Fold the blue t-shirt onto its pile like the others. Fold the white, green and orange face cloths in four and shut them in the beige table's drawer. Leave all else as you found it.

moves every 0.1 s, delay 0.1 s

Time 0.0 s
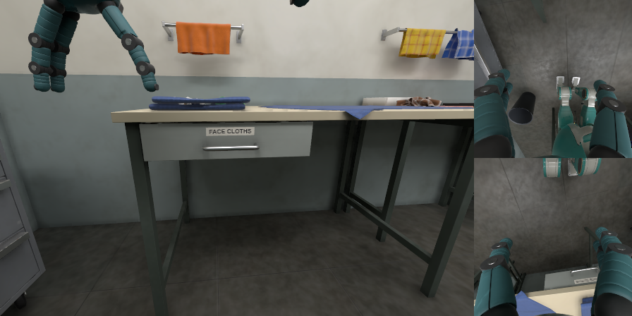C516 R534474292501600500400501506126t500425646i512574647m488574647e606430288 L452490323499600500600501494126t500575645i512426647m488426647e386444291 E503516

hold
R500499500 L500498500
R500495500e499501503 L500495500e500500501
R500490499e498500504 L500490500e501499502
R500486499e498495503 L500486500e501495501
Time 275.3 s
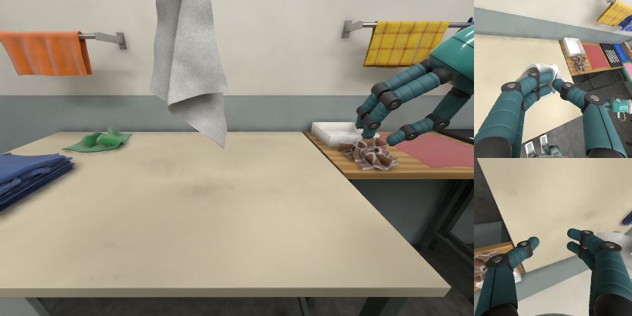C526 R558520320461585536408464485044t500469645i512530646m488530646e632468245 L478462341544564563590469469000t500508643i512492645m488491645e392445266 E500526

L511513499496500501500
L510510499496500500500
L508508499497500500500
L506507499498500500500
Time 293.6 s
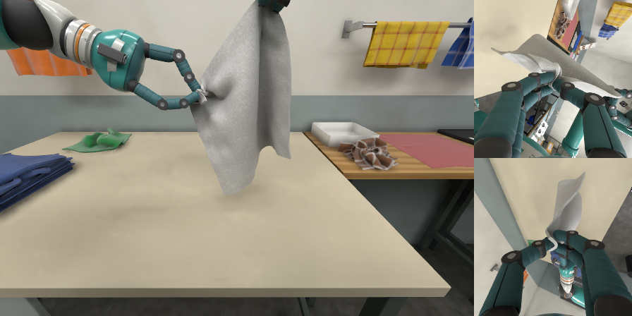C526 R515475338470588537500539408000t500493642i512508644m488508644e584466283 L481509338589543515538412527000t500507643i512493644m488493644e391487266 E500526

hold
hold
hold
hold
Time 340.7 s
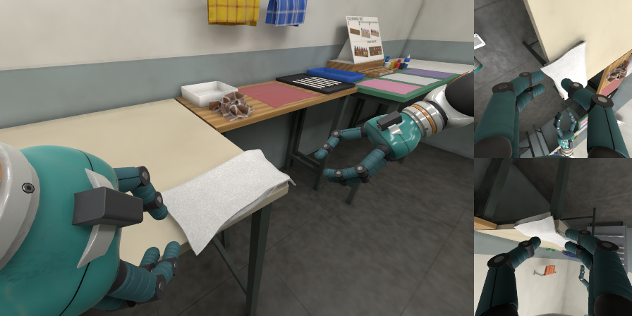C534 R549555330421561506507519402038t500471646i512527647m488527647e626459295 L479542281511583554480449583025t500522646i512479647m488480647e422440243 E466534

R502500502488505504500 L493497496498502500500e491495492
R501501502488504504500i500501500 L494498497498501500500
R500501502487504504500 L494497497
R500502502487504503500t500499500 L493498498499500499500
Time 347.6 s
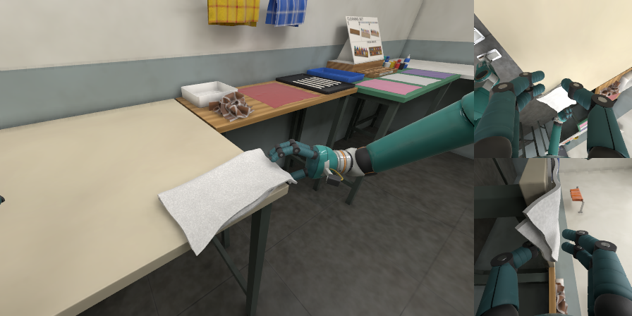C534 R525567346400500496500400500026t500479644i512522645m488521646e597508304 L436537279517588544480459589025t500522646i512479647m488480647e397431211 E466534

R501498500t500499501i500500501m500500501
Rt500507498i500494499m500494499
R500499499t500500501i500498500m500498500
R500499499t500502500
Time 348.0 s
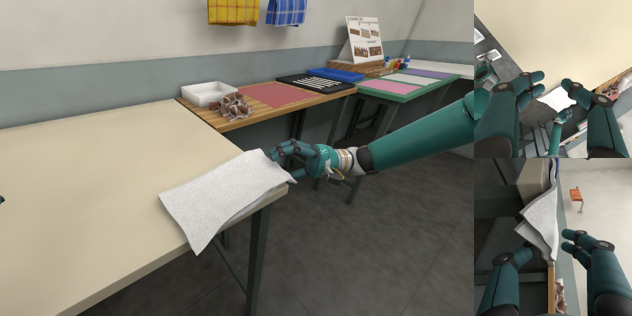C534 R525566345400500496500400500022t500481644i512520646m488519646e598507304 L436537279517588544480459589025t500522646i512479647m488480647e397431211 E466534

R500498500t500510497i500491498m500492498
Rt500503501i500497501m500497501
R500499500t500502501i500497501m500497501
R500499500t500500502i500498501m500498501
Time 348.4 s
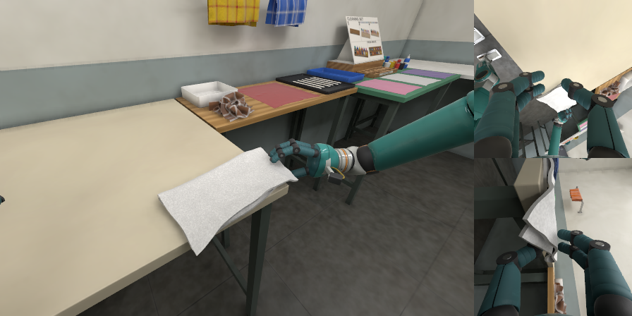C534 R525565345400500496500400500011t500486644i512515646m488515646e598506305 L436537279517588544480459589025t500522646i512479647m488480647e397431211 E466534

R500499500t500503501i500496500m500496500
R500499500i500495500m500496500
Rt500510496i500492497m500492497
Rt500520490i500484493m500484493
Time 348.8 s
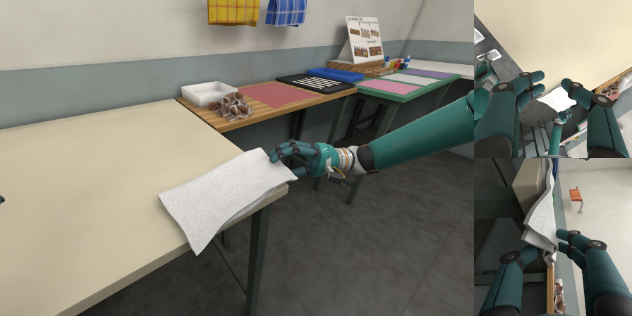C534 R525565345400500496500400500007t500488645i512512646m488511646e599506305 L436537279517588544480459589025t500522646i512479647m488480647e397431211 E466534

Rt500524486i500481491m500481491
Rt500524486i500480491m500481491
R499499500t500524485
Rm500482491
Ri500481490
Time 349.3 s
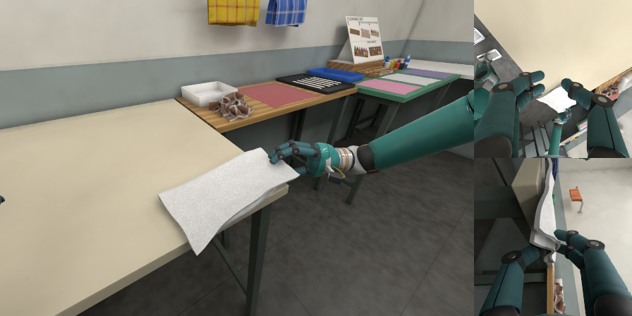C534 R525565345400500496500400500000t500492644i512509645m488507645e599506305 L436537279517588544480459589025t500522646i512479647m488480647e397431211 E466534

hold
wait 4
R500499500502500498500
R500496500504500496500
R500493500506500494500e511479506
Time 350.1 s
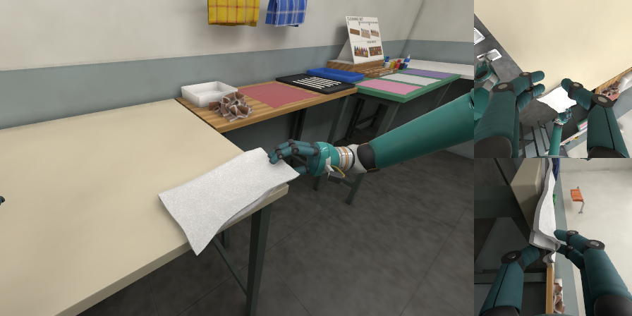C534 R525564345400502496498400498000t500492644i512509645m488507645e600505305 L436537279517588544480459589025t500522646i512479647m488480647e397431211 E466534

R499492499507500491500
R498492498508500490500
R498491498508500490500
R498492498508500490500
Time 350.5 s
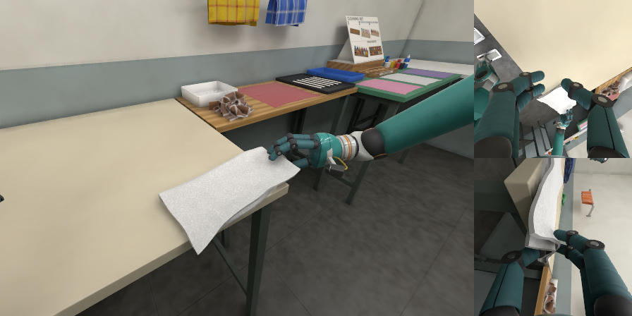C534 R524561345401516497485402487000t500492644i512509645m488507644e605494307 L436536279517588544480459589025t500522646i512479647m488480647e397431210 E466534

R497491498508500491500i500481491
R496491497508500491500
R496491497508500490500
R496491497508499490500
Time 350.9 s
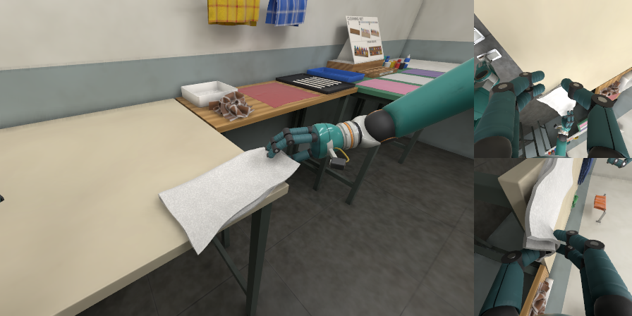C534 R523557344405530500471408475000t500492644i512508645m488507644e610484307 L436536279517588544480459589025t500522646i512479647m488480647e397431210 E466534

R496491497508499490500
R495490496508500490500
R494490495508500490500
R493489494508500491500
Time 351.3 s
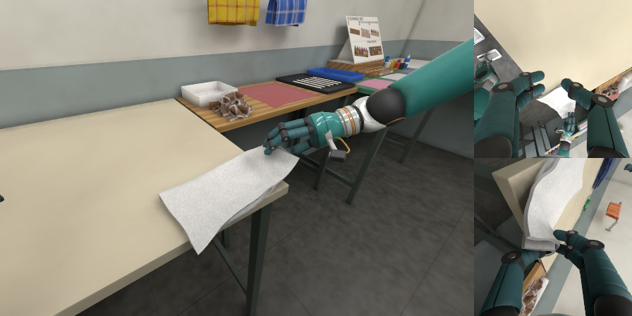C534 R521553342410544505457417464000t500492644i512508645m488506644e613475307 L436536279517588544480459589025t500522646i512479647m488480647e397431210 E466534

R492489493507500491500
R491490493507500490500
R491490493508500490500
R491490492508500490500
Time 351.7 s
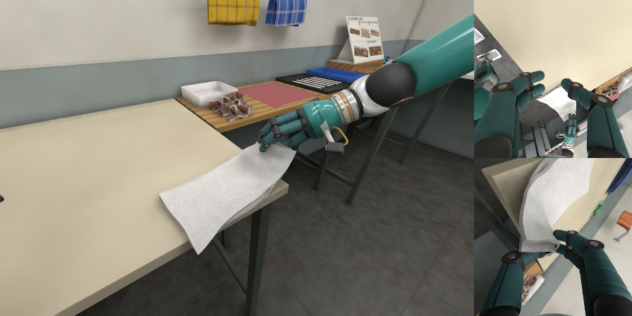C534 R517549339418556510446429455000t500492644i512508645m488506644e614467307 L436536279517588544480459589025t500522646i512479647m488480647e397431211 E466534

R491490492508500490500
R491491492508499490500
R491492492508500490500
R491493493508500491500
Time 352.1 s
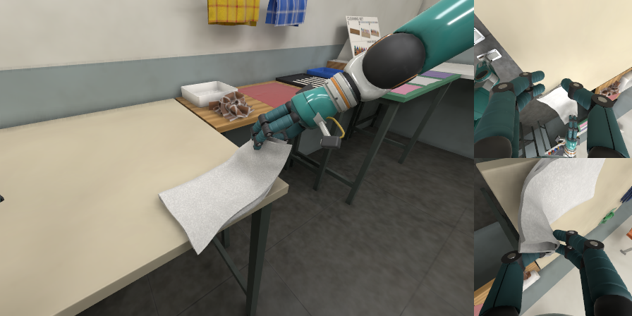C534 R513545336427566518437444447000t500492644i512508645m488506644e611459309 L436536279517588544480459589025t500522646i512479647m488480647e397431211 E466534

R491493492508500491500
R491493492508500490500
R491493493508500490500
R491494493508500490500
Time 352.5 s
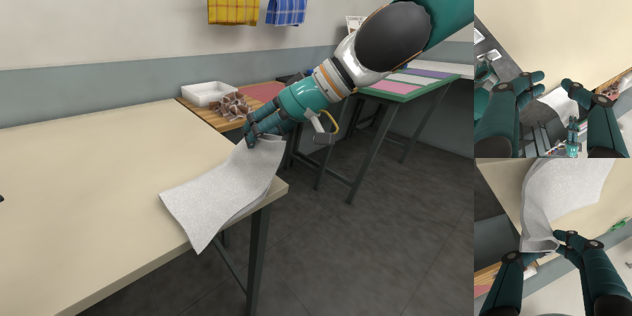C534 R510542333437573527429460441000t500492644i512508645m488506644e605453312 L436536279517588544480459589025t500522646i512479647m488480647e397431211 E466534

R491494492508500490500
R490494492508500490500
R491495492508500490500
R491497492508500490500
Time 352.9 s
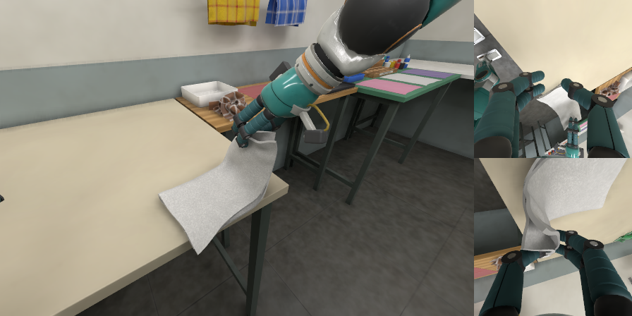C534 R506539330448578536425479437000t500492644i512507645m488505644e598451316 L436536279517588544480459589025t500522646i512479647m488480647e397431211 E466534

R491497492508500490500
R490498492508500491500
R490500492508500491500
R490502491508500490500
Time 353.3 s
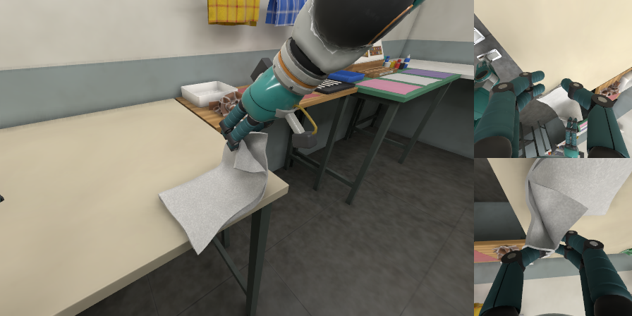C534 R502539327460579546423498436000t500492644i512507645m488505644e586451321 L436536279517588544480459589025t500522646i512479647m488480647e397431211 E466534

R490503491508500490500
R489505491508500490500
R489506491508501490500
R490507491508501491500
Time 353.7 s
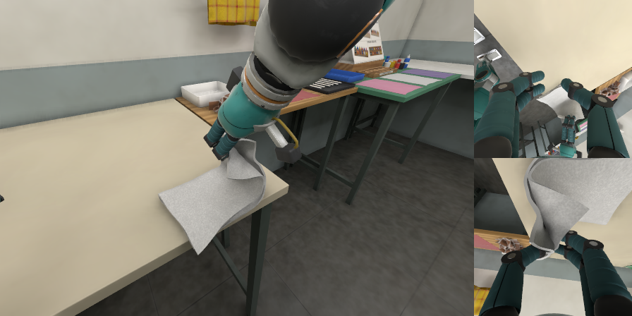C534 R498540323472578555425517437000t500492644i512507645m488505644e570453324 L436536279517588544480459589025t500522646i512479647m488480647e397431211 E466534

R490507491508500491500
R491508491508500490500
R490508492508500490500
R489509491508500490500
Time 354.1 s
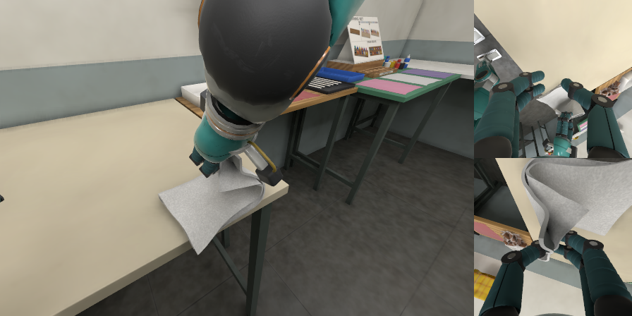C534 R494543319483574565428535440000t500492644i512507644m488505644e552458324 L436536279517588544480459589025t500522646i512479647m488480647e397431211 E466534

R489510490508500491500
R488511489508500491500
R488511489508500491500
R490510491507500492500
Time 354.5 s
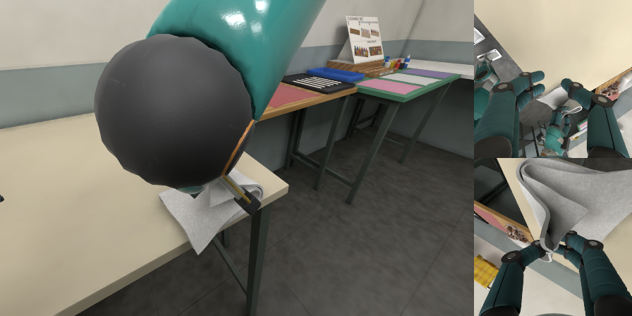C534 R489547315493568573435552445000t500492644i512507644m488505644e534465320 L436536279517588544480459589025t500522646i512479647m488480647e397431211 E466534

R493508494505500493500
R495506496504500495500
R497505497503500497500
R498503498
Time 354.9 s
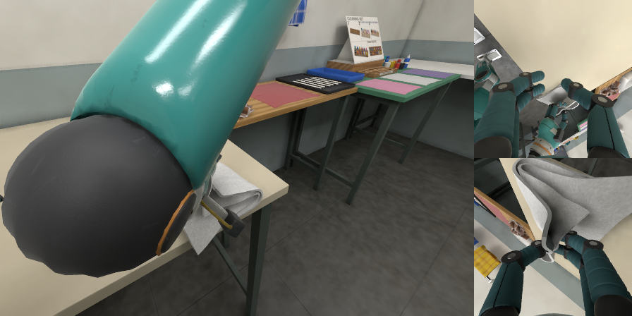C534 R486551313499562578440562450000t500492644i512507644m488505643e524470315 L436536279517588544480459589025t500522646i512479647m488480647e397431211 E466534

hold
hold
hold
R498503497501500499500
R495506494501500498500
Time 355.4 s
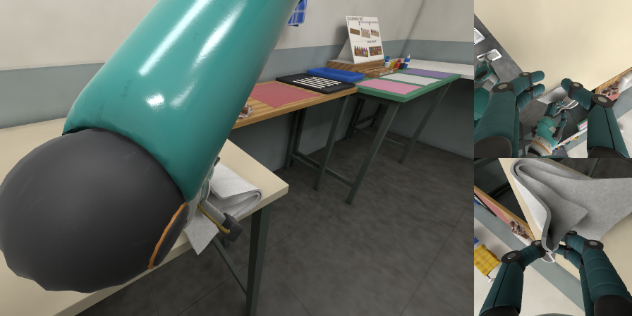C534 R486551312500562579440563450000t500492644i512507644m488505643e523471315 L436536279517588544480459589025t500522646i512479647m488480647e397431211 E466534

R493507493501500498500
R493506493502500498500
R494506492502500498500e486505490
R494506493502500498500e485502489
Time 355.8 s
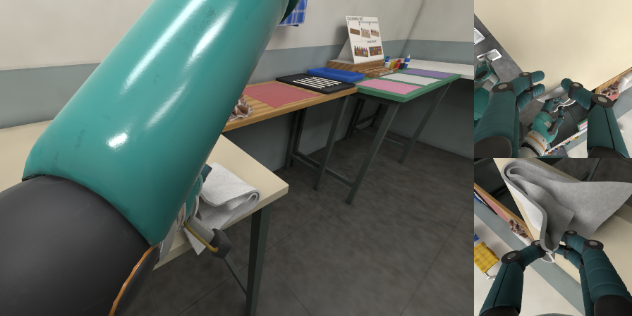C534 R483554309502560580442566452000t500492644i512507644m488505643e518475311 L436536279517588544480459589025t500522646i512479647m488480647e397431211 E466534

R493506493502500498500e485501489
R494505494501500498500e486500489
R496503496
hold
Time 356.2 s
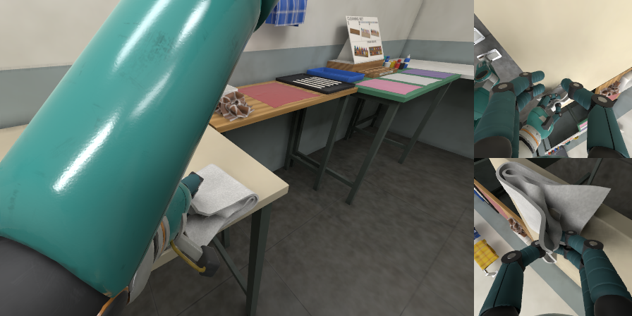C534 R481556307503558582444569454000t500492644i512507644m488505643e512475307 L436536279517588544480459589025t500522646i512479647m488480647e397431211 E466534

hold
hold
R501500501
Rt500524486m500485493
R502500502t500518491i500488495m500490496
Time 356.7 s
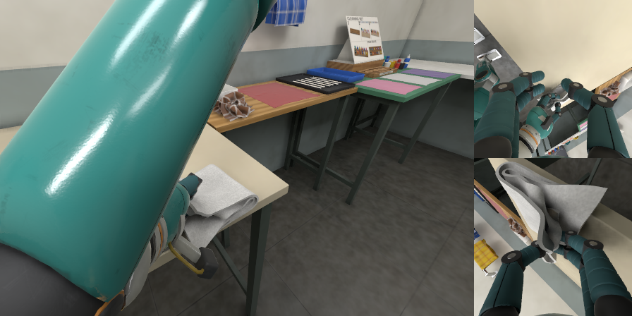C534 R481556307503558581444568453000t500492644i512507644m488505643e512475306 L436536279517588544480459589025t500522646i512479647m488480647e397431211 E466534

R502499502t500504498i500499500m500501501
R502499502t500495501i500506502m500508503
R502499501t500492501i500508502m500510502
R501499501t500491501i500510501m500511501
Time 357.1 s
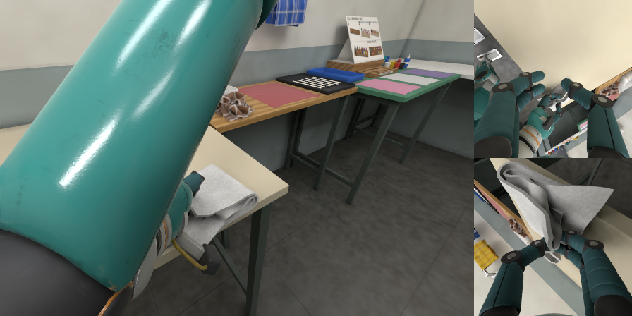C534 R481556307503558581444568453001t500490644i512509645m488508645e512475307 L436536279517588544480459589025t500522646i512479647m488480647e397431211 E466534

R501498501i500507501m500507501
Rt500495500i500505500m500505500
R500499500t500496500i500504500m500504500
R500498500i500504500
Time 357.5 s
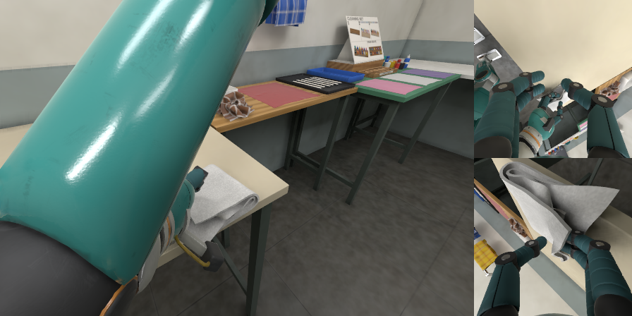C534 R482556308503558581444568453019t500481645i512517647m488518647e513474307 L436536279517588544480459589025t500522646i512479647m488480647e397431211 E466534

R500498499t500496500i500504500m500504500
R498496496499500501500i500503500
R494494493498500503500t500497500i500503500m500503500
R491492489497500504500e492489495
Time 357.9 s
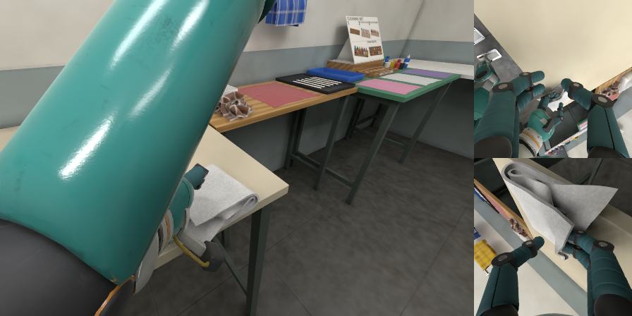C534 R482555307503559581444568453028t500477645i512522647m488522646e513474308 L436536279517588544480459589025t500522646i512479647m488480647e397431211 E466534

R489491485496500504500t500498500i500503500m500503500e488484492
R490487487495500506500t500498500m500502500e496483498
R492483491493500508500t500498500i500503500m500502500e506483507
R494480494492500509500t500498500e512482511
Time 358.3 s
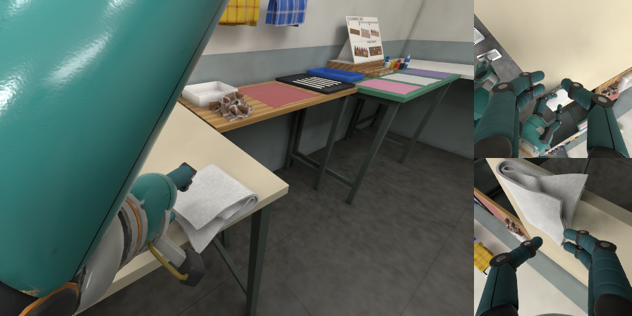C534 R477550302498563577439561449033t500475645i512525647m488525647e510468306 L436537279517588544480459589025t500522646i512479647m488480647e397431211 E466534

R495479496492500509500t500498500i500502500m500502500
R496479498492501509500
R499483500490502508500t500498500i500501500m500502500
R502487504489503506500i500501500
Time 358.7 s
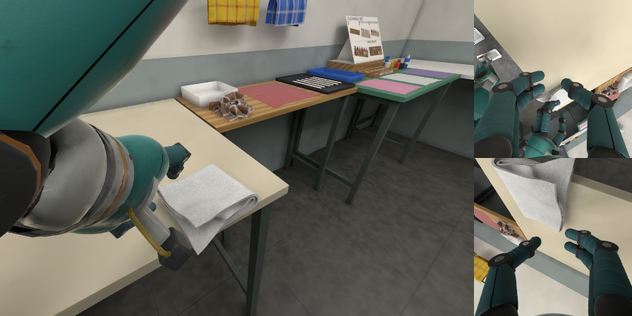C534 R475541299489571569431545443037t500472645i512527647m488526647e516460311 L436536279517588545480459589025t500522646i512479647m488480647e397431210 E466534

R504490507488503504500i500501500
R507492510488503503500m500501500
R510492513488504503500t500499500i500501500m500501500
R512493515488504503500i500501500
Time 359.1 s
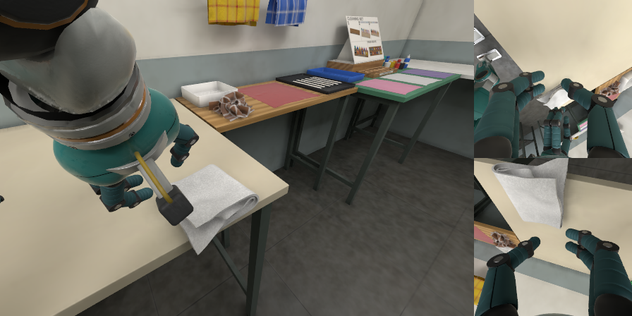C534 R476537302486582556426529440039t500471645i512528647m488528647e529455318 L436537279517588544480459589025t500522646i512479647m488480647e397431210 E466534

R513493516487504503500t500499500i500502500m500501500
R514494518487504503500t500499500i500501500m500501500
R515495518488504503500t500499500i500501500m500502500
R515496517488504503500t500499500i500501500
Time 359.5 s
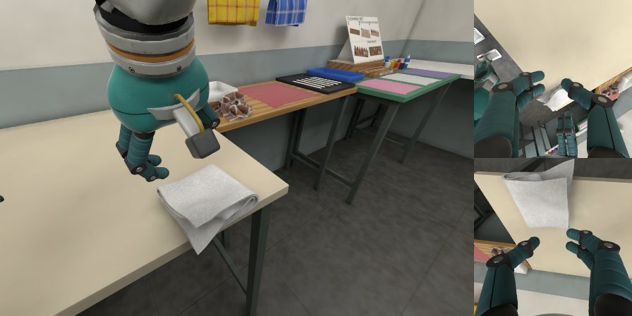C534 R482534308485590540421514440042t500470645i512529647m488529647e547452323 L436536279517588544480459589025t500522646i512479647m488480647e397431210 E466534

R515497516487504503500m500501500
R515499516487501502500
R516500516488498502500t500499500i500501500e534495498
R517502517488497502500
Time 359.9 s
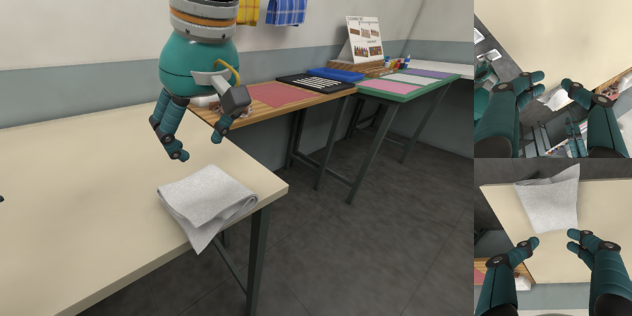C534 R489533315483596523418499443043t500469645i512530647m488530647e564451324 L436537279517588544480459589025t500522646i512479647m488480647e397431210 E466534

R517504517488496502500
R517506516488496502500
R517507516488496501500m500501500
R517509516489496501500
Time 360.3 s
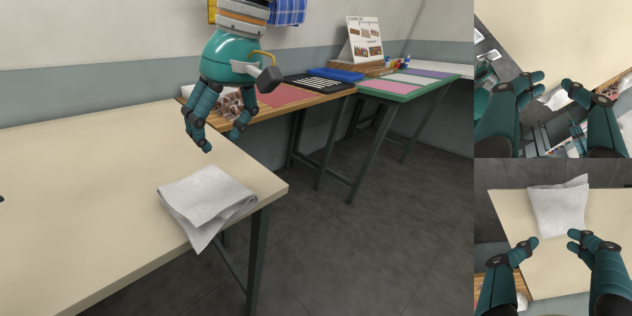C534 R496535321479598504421486440044t500469645i512530647m488530647e578451323 L436537279517588544480459589025t500522646i512479647m488480647e397431210 E466534

R516510514490496502500
R514509512492497502500
R511507509493498501500
R508505506495498500500
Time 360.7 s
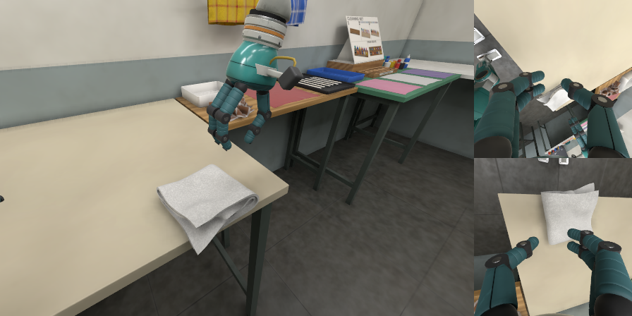C534 R503539327477597487425474439045t500469645i512530647m488531647e584454322 L436536279517588544480459589025t500522646i512479647m488480647e397431210 E466534

R505504504497499500500
R503502503
hold
R500500500500500500500
